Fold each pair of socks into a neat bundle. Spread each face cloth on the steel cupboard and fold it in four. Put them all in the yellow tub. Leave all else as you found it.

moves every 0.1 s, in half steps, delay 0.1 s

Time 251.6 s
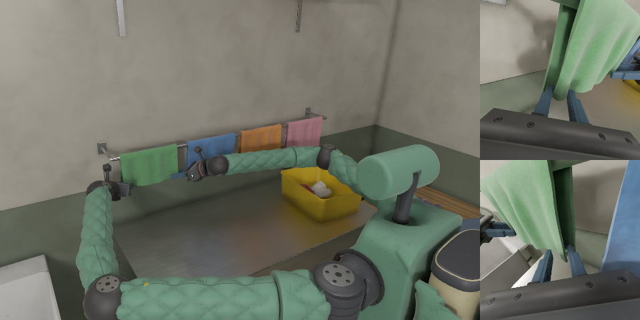C524 R432675600409534524526500597029e607656618 L390676576515534593599500484029e434662404

L504496499
L504496499
hold
hold
R504500499500502500471 L504498499500500500490
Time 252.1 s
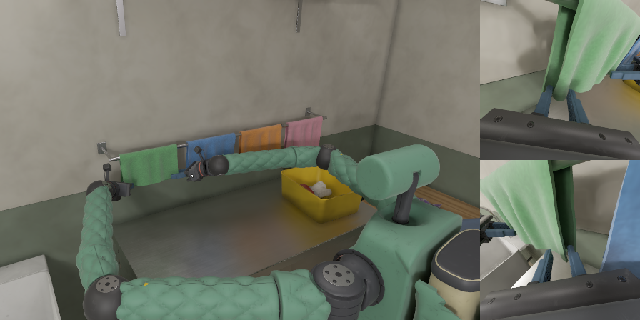C524 R432675600409534524526500597029e607656618 L390676575515534593599500484029e434662404

L504498499500500500490
R503502497 L501498499500500500490
L503498500499500501490
L503498500499500501491
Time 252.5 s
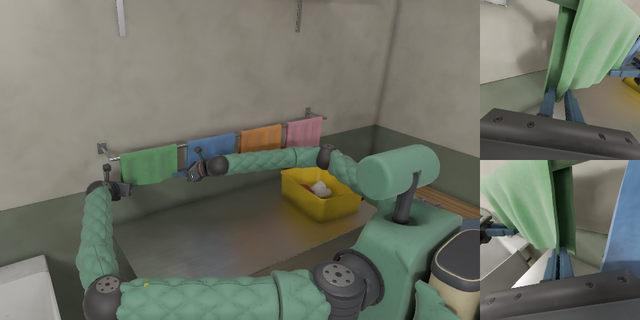C524 R432675600409534525527500596003e607656618 L390676575515534593599500484010e434662404

L504496499500500500495
L504498499500498500495
hold
hold
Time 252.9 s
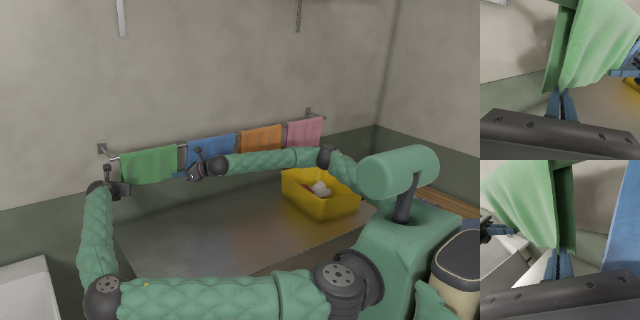C524 R432675600409534525527500596003e607656618 L390676575515534593599500484005e434662404

hold
L503498500500500500490
hold
hold
hold
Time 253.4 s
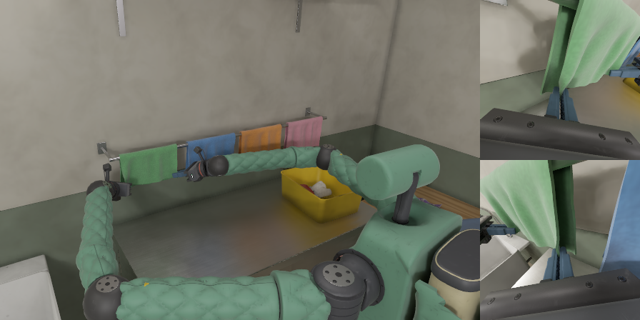C524 R432675600409534525527500596003e607656618 L390676575515534593599500484004e434662404

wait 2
R506498492496498498500 L507496493496500498500
R512494483490498495500 L512492483490500495500
R521488473482500489500e482478489 L522484471483500491500
R528484460475500485500 L530478459476500486500
R534480452472498482500 L533474450471500483500
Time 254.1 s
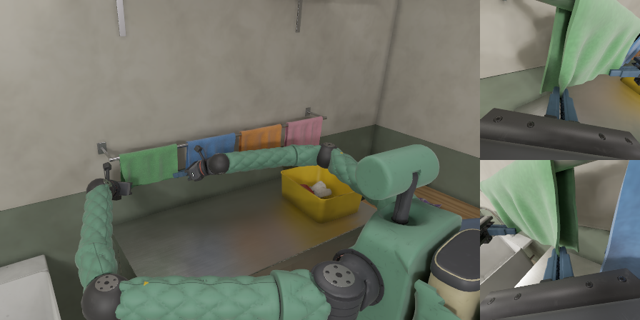C524 R435674596411541521526507596003e609650618 L393674571517541590599494485004e435656400

R535478449470498479500 L535472446468500480500e500466527
R535476449470498479500 L536472448468502480500e500464533
R535476446471500480500 L537472446470502482500e500470530
R536472448472500482500 L537470446471500483500e500476527
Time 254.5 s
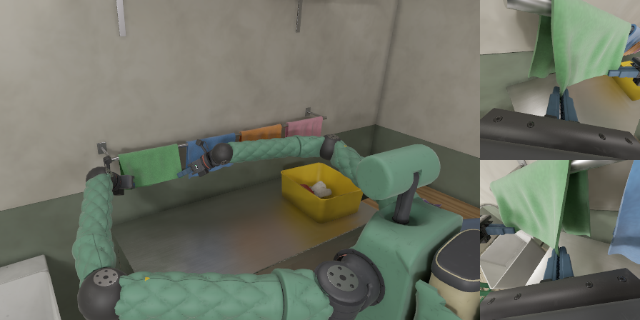C524 R442669585418556511528523593003e610642617 L400668560523556579597477488004e437647395

R539466445474500483500 L539464442474500483500e499480525
R539464445475500485500 L541462441475502485500e500478524
R539462442475498485500 L539460439475502485500e500480524
R538462443475498485500 L541460441475500485500e499480525
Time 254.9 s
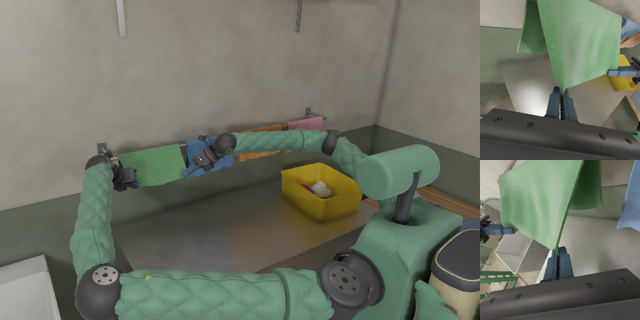C524 R449661574425567499532537587003e611637616 L408661548530567568593465493004e439642389

R539464445475500485500 L541464441477500484500e499482523
R540464444476500486500 L541466441478500485500
R540468444481500488500 L541468441479500486500
R541470441485500489500e480506494 L543468438483500488500
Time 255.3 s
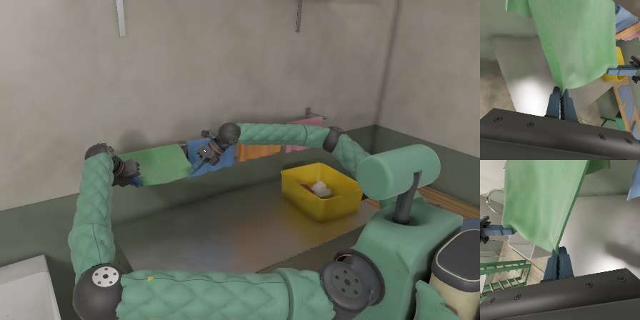C524 R456655564432572489535546581003e612634616 L415655537537573558590455499004e440639385

R542472439489500494500e487502495 L543470438489502491500
R543472441490500495500 L543472441492502494500
R545474442492500494500 L545474442492500494500
R546476441492500494500 L546476441492500494500e502498496
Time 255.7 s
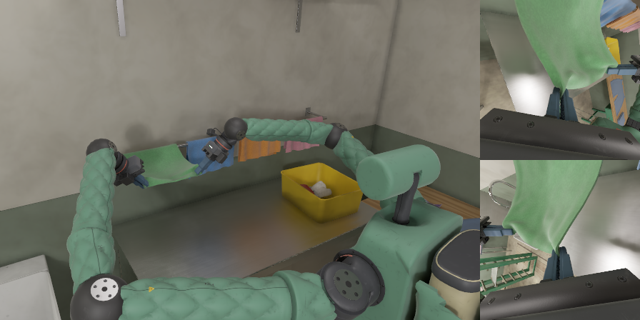C524 R466648550437575482539551577003e614629615 L425648523542576550586450504004e443640374

R545478442493500495500 L545478442492500494500e503494494
R546480444492500497500 L543478444492500494500
R545482445490500495500e490508498 L542480445492500494500
R534488460 L533488462
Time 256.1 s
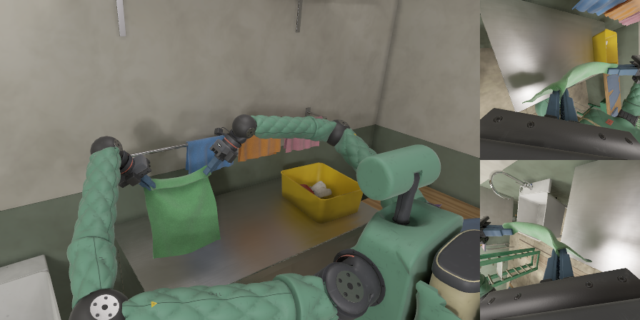C524 R474644539439576478540554574003e615626615 L432644512544577547585447507004e445640368

R522492474497498497500 L522492474494500497500
R510496488 L512496489
R504498496497500500500 L506498497499500499500
R504500499
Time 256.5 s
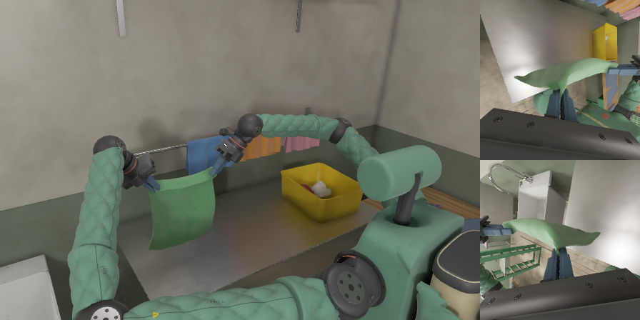C524 R479642533441577476541555573003e616624614 L437642506546577544584446508004e447642364

hold
hold
hold
R506498497
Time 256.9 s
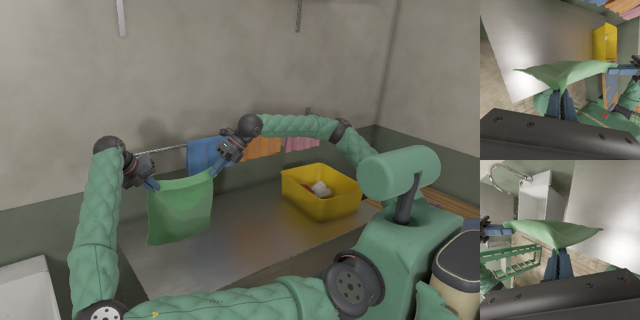C524 R479642533441577475541555573003e616624614 L437642506546577544584446508004e447642364

L504500499
R504498499
L506498500
hold
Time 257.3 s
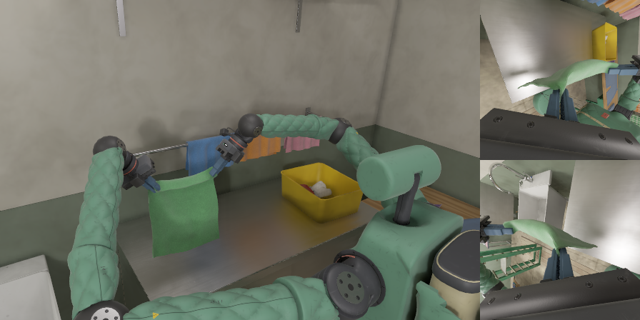C524 R479642533441577475541555573003e616624614 L437642506546577544584446508004e447642364

hold
hold
hold
hold
